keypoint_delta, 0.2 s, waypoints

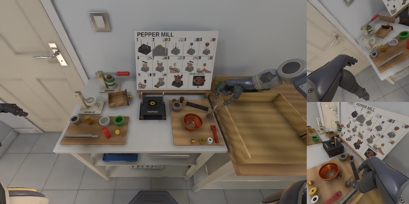R 312 431 393, -33 92 -19, -51 0 86, 15, tips 15 26 125, 16 69 125, 7 43 74, -10 40 66, -21 39 59. L -478 381 218, 0 100 0, 0 0 -100, 96, tips 15 12 123, 21 -106 124, 4 -106 125, -13 -107 122, -28 -104 102. Base. Head 0 49. Camera 578, 0 75 66, 100 0 0

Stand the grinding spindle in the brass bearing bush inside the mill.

R491521495496501507504501494t501508498i501493498m500500500r500500499l500500500 L500500500 B500501500 E501500
